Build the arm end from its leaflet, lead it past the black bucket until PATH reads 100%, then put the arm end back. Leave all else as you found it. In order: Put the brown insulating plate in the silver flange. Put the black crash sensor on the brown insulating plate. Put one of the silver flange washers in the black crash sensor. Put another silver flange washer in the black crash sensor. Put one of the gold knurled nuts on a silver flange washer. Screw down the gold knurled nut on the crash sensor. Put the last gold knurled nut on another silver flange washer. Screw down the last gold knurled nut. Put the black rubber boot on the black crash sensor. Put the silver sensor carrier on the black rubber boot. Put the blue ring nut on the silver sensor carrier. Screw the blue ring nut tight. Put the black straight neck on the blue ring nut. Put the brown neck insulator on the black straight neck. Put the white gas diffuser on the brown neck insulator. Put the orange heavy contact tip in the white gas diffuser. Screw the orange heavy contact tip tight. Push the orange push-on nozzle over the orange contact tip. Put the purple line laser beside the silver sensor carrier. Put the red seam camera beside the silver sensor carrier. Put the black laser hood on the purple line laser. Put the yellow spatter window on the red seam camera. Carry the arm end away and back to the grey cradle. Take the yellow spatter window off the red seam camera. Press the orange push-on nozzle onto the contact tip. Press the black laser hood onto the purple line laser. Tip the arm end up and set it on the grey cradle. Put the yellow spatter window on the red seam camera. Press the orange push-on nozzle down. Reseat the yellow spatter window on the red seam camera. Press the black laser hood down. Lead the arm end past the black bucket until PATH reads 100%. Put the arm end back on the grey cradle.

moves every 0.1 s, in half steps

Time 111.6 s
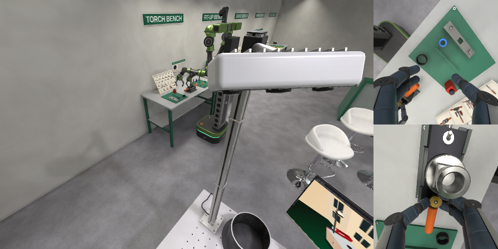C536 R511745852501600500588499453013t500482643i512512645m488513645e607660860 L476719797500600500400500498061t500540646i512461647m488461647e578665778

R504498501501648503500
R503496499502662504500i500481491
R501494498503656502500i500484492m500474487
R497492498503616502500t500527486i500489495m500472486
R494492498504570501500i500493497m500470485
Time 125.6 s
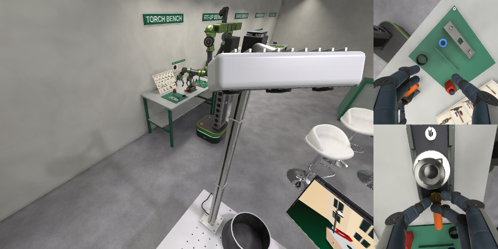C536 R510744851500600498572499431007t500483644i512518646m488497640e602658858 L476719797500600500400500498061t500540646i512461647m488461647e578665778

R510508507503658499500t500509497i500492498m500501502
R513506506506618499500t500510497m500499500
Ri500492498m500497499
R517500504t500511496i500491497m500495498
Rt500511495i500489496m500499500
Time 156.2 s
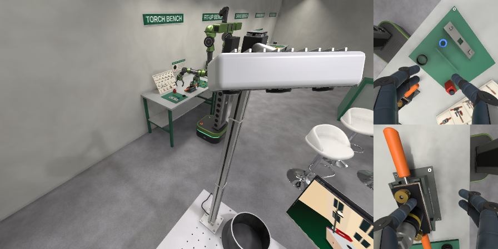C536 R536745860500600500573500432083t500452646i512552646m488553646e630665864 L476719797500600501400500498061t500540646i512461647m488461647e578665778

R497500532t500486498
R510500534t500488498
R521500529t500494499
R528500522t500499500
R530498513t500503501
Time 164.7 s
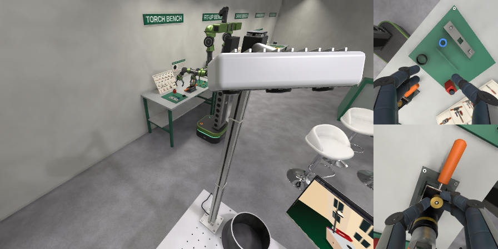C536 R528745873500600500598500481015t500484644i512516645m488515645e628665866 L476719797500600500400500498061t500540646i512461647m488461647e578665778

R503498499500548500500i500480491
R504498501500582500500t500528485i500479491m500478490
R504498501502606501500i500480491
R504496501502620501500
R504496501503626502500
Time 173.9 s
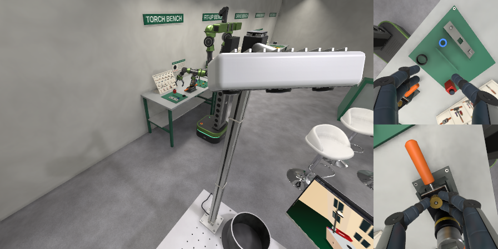C536 R528745873500600500549500413013t500483644i512513646m488513646e620663864 L476719797500600500400500498061t500540646i512461647m488461647e578665778

R503496502502540501500
R502496501
hold
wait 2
Rt500522490i500480491m500482492
Rt500508498i500493498m500494498
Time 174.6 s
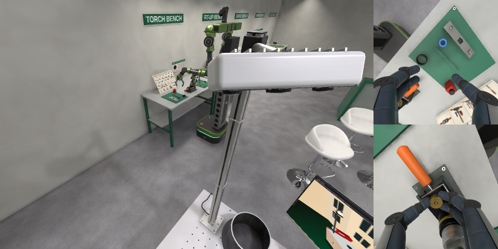C536 R528745873500600500538500407013t500483644i512513646m488513646e617663864 L476719797500600500400500498061t500540646i512461647m488461647e578665778

Rt500499500i500501500m500501500
Rt500498500i500502500m500502500
Rt500497499i500503499m500503499
Rm500502499
Rt500498500
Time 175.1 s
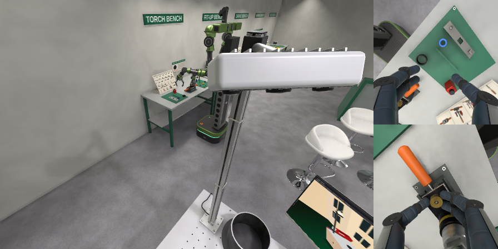C536 R528745873500600500538500407021t500479644i512517646m488517646e617663864 L476719797500600500400500498061t500540646i512461647m488461647e578665778

Rt500501500
R504500501500494500500t500502500
R503500499500462500500
R503500499500426500500
R503500499500396500500
R501498498500382500500t500501500
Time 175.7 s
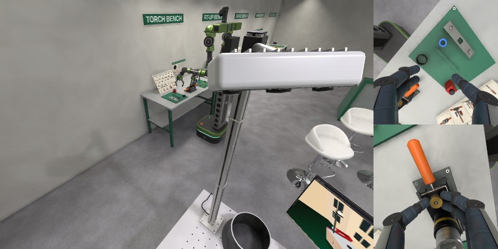C536 R528745873501600500562499422020t500480644i512517646m488518645e621664865 L476719797500600500400500498061t500540646i512461647m488461647e578665778

R502498497499378502500
R501498498501382503500t500497502i500500501m500500501
R500498500499410504500i500497501m500497501
Rt500497501
R499498502i500495500m500496500
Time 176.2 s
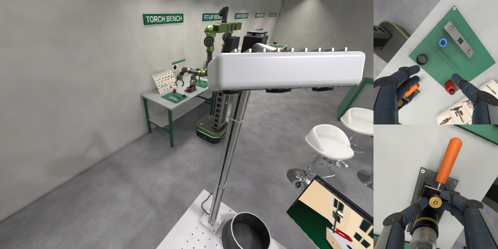C536 R528745873501600500598499478021t500478645i512516647m488516646e628665866 L476719797500600500400500498061t500540646i512461647m488461647e578665778

R500498500501494503500i500495500m500495500
R500498500500520500500t500507498i500495498m500496498
R502498501500548500500t500518493i500487494m500488495
R500498500500574500500t500528487i500480490m500480490
R499498502502586501500t500530484i500477488m500477488
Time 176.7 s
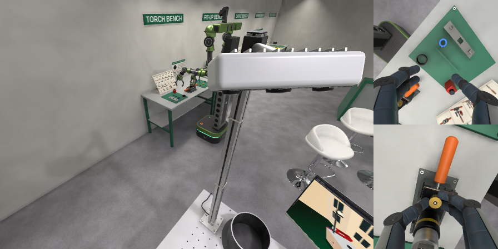C536 R528746873501600500593499464014t500481644i512512646m488513646e627665866 L476719797500600500400500498061t500540646i512461647m488461647e578665778

R499496502502572501500t500529485m500477489
hold
Rt500527486i500477488
hold
hold
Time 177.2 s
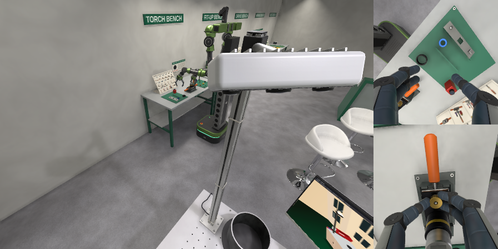C536 R528746873501600500578499437013t500482643i512512646m488513646e624664865 L476719797500600500400500498061t500540646i512461647m488461647e578665778

hold
R502496501502528501500
R502496501502556501500
R503496502502580501500
R503496502502586501500
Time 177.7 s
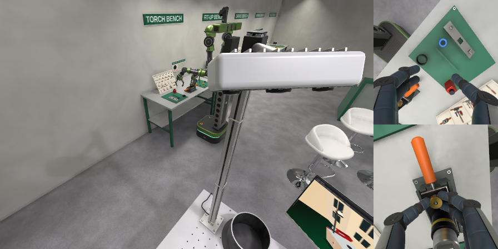C536 R528746873500600500558500419013t500482643i512512646m488513646e621664865 L476719797500600500400500498061t500540646i512461647m488461647e578665778

R503496502502566501500
hold
hold
hold
hold
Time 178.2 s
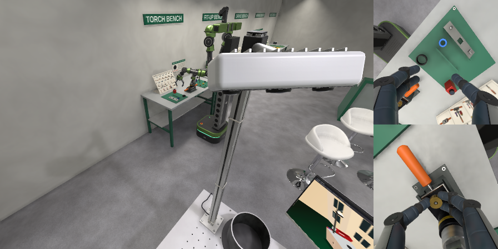C536 R528746873500600500538500408013t500483643i512512646m488513646e617663864 L476719797500600500400500498061t500540646i512461647m488461647e578665778

Rm500476488
Rt500521491i500482492m500481492
Rt500507498i500494498m500493498
Rt500499500i500501500m500501500
Rt500498500i500502500m500502500
Rt500498500i500502500m500502500
R503498499i500501499
Rm500500499
Rt500501499m500500499
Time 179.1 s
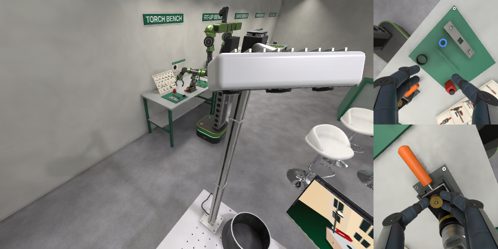C536 R528745873500600500538500408020t500480644i512516646m488517646e617663864 L476719797500600500400500498061t500540646i512461647m488461647e578665778

R503498499500494500500t500503499
R503500499500464500500i500499500
R503500499500428500500t500502500
R503500499500396500500t500502500
R501498498499382502500
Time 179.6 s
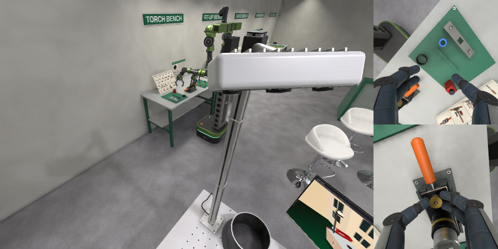C536 R528745873501600500568499427019t500480644i512516646m488517646e621664865 L476719797500600500400500498061t500540646i512461647m488461647e578665778

R501498498499378502500t500503500
R501498498499382502500t500497502i500500501m500500501
R498498499501410503500t500496502i500497501m500497501
hold
Ri500495500m500496500
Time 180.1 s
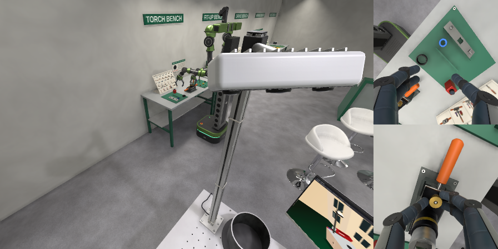C536 R528745873501600500598499480021t500477646i512515647m488515647e628665866 L476719797500600500400500498061t500540646i512461647m488461647e578665778

R500498500501494503500t500504499i500497499m500498499
R500498500499520502500t500517493i500487494m500489495
R500498500499548502500t500528487i500479490m500480491
R500498500500572500500t500530484i500475487m500476488
R502496501502586501500t500524488i500479490m500480491
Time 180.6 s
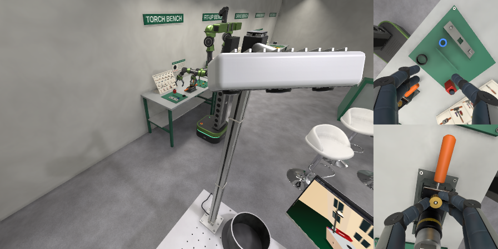C536 R528746873501600500591499459013t500482643i512513646m488513645e627665866 L476719797500600500400500498061t500540646i512461647m488461647e578665778

R502496501502572501500t500519491i500482492m500484493
Rt500519492
Ri500483493
hold
hold
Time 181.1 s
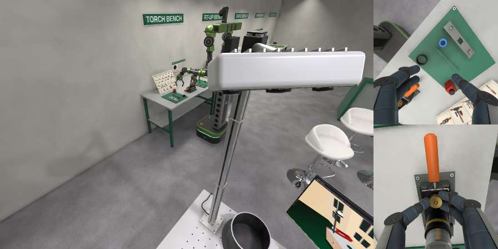C536 R528745873500600500578500437014t500482644i512513646m488513646e624664865 L476719797500600500400500498061t500540646i512461647m488461647e578665778

hold
R502496501500528500500
R502496501500556500500
R503496502502580501500
R503496502502586501500
R503496502502566501500
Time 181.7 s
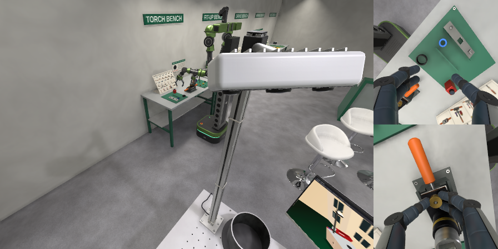C536 R528745873500600500554500416014t500482644i512513646m488513646e620663864 L476719797500600500400500498061t500540646i512461647m488461647e578665778

hold
hold
Rt500521491i500481491m500483492
Rt500523489i500479490m500480491
Rt500526487i500477488m500478489
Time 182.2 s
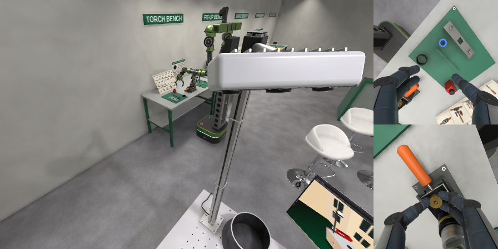C536 R528745873500600500538500408013t500482644i512513646m488513646e617663864 L476719797500600500400500498061t500540646i512461647m488461647e578665778

Rt500521490i500481491m500482492
Rt500507498i500493498m500494498
Rt500499500i500501500m500501500
Rt500498500i500502500m500502500
Rt500497500i500503500m500503500
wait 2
Rt500501500
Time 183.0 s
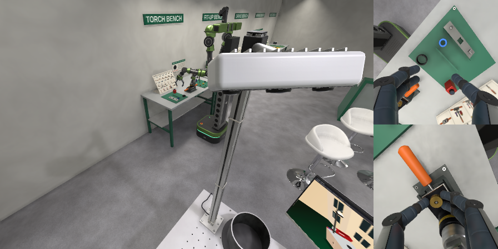C536 R528745873500600500538500408021t500479644i512517647m488517646e617663864 L476719797500600500400500498061t500540646i512461647m488461647e578665778

R503500499500494500500t500503500
R501500498500464500500
R501500498500428500500
R502500497500396500500
R502498497499382502500t500501499
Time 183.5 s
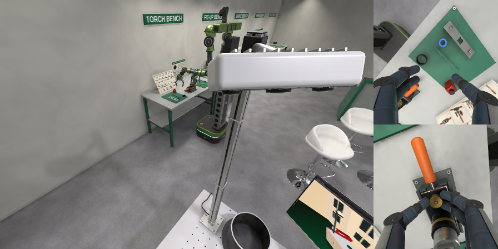C536 R528745873501600500568499427020t500480644i512517647m488517646e621664865 L476719797500600500400500498061t500540646i512461647m488461647e578665778

R502498497499378502500
R501498498501382503500t500498501i500497500m500499501
R499496502499410504500t500497501i500495500m500496500
R499496502i500495500m500496500
Rt500501500i500498499m500498499
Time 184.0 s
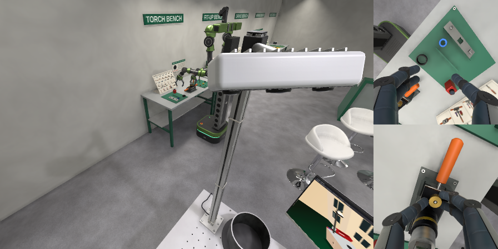C536 R528745873501600500598499480020t500477645i512515647m488514646e628665866 L476719797500600500400500498061t500540646i512461647m488461647e578665778

R497498501501494503500t500515495i500488495m500490496
R500498500502520501500t500526488i500479490m500481491
R500498500500548500500t500530484i500474487m500477489
R502498501500572500500t500524488i500477489m500481491
R502498501500586500500t500519492i500480492m500485494
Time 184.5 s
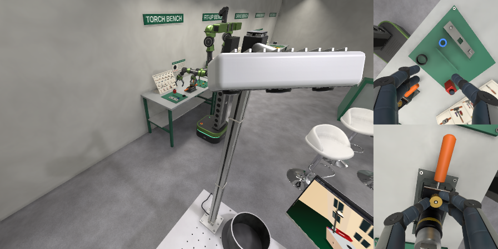C536 R528745873501600500591499459013t500482643i512514646m488512645e627665866 L476719797500600500400500498061t500540646i512461647m488461647e578665778

R502496501501572503500i500480491
R502496501
Rt500520491i500480491m500484493
R502498501502508501500t500521491
Rt500522490i500479490m500483492
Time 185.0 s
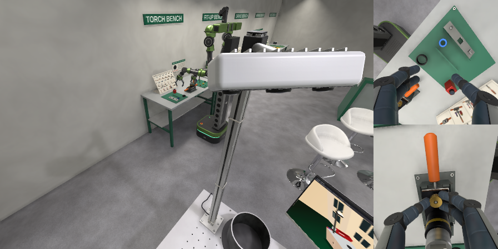C536 R528745873500600500578500437014t500482644i512514646m488512645e625664865 L476719797500600500400500498061t500540646i512461647m488461647e578665778

Rm500482492
Rt500523490i500478490
R502496501500502500500t500526487i500475488m500479490
R502498501500522500500t500527486i500474487m500478489
R503498502500550500500
R504498501500574500500
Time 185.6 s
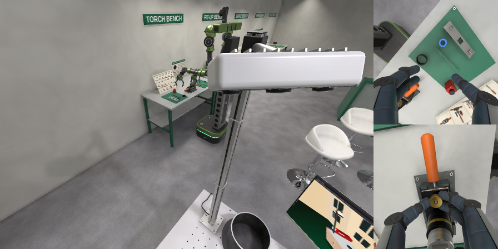C536 R528745873500600500572500431013t500483643i512514646m488512645e623664865 L476719797500600500400500498061t500540646i512461647m488461647e578665778

R504498501502586501500
R504496501502570501500
hold
hold
hold
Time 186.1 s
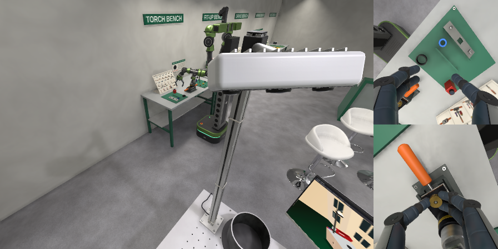C536 R528745873500600500539500408013t500482643i512513646m488512645e617663864 L476719797500600500400500498061t500540646i512461647m488461647e578665778

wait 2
Rt500523489i500478490m500481491
Rt500510496i500490496m500492496
Rt500499500i500501500m500501500
Rt500498500i500502500m500502500
Rt500497500i500503500m500503500
hold
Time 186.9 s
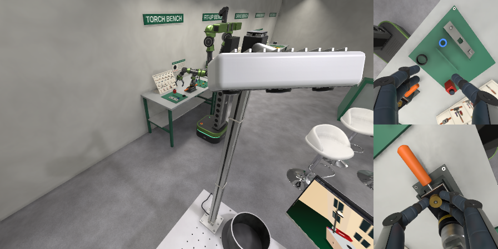C536 R528745873500600500538500408019t500479644i512516647m488515646e617663864 L476719797500600500400500498061t500540646i512461647m488461647e578665778

R502500501
Rt500501500
R502500501500498500500t500503500
R503500499500470500500
R501498498500434500500
R501500498500402500500
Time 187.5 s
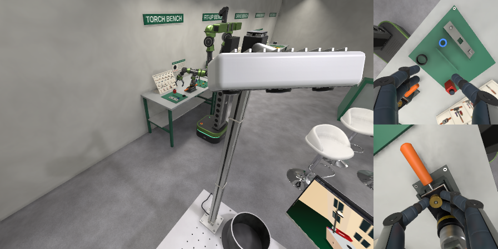C536 R528745873500600500549500413019t500480644i512517647m488516646e619663864 L476719797500600500400500498061t500540646i512461647m488461647e578665778

R501498498500384500500t500502500
R503498499500378500500t500503499
R501498498499380502500t500500501i500499500m500501501
R498496499499404504500t500497501i500495500m500497501
R497496501499438504500
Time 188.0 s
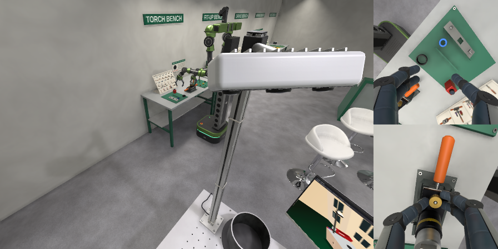C536 R528745873502600500595498469020t500479645i512516647m488516646e627665866 L476719797500600500400500498061t500540646i512461647m488461647e578665778

Ri500498500m500496500
R499498502501490503500t500507498i500494498m500496498
R500498500501514503500t500520492i500485493m500487494
R500498500499544502500t500530485i500476488m500478489
R500498500500570500500t500526487
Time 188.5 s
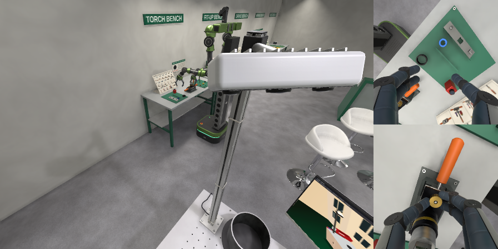C536 R528745873500600500597500475014t500482644i512514646m488513646e628665866 L476719797500600500400500498061t500540646i512461647m488461647e578665778

R502496501500586500500t500519492i500482492m500484493
R502496501502576501500m500486494
hold
hold
R502496501502510501500t500520491i500481492m500484493
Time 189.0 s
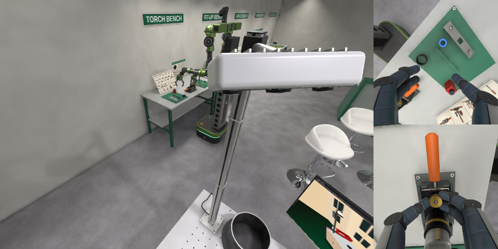C536 R528745873500600500579500438014t500482643i512514646m488512646e624664865 L476719797500600500400500498061t500540646i512461647m488461647e578665778

Rt500523489i500479490m500482491
Rt500526487i500477489m500480490
Rt500527486i500475488m500479489
Rt500527486m500478489
R503496502499518502500
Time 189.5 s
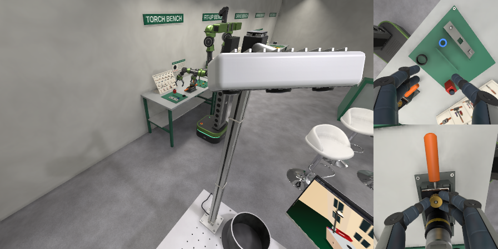C536 R528745873500600501578500437013t500483643i512514646m488512645e624664865 L476719797500600500400500498061t500540646i512461647m488461647e578665778

R503496502499546502500
R503496502500570500500
R504496501500586500500
R504496501502574501500
R504496501502550501500
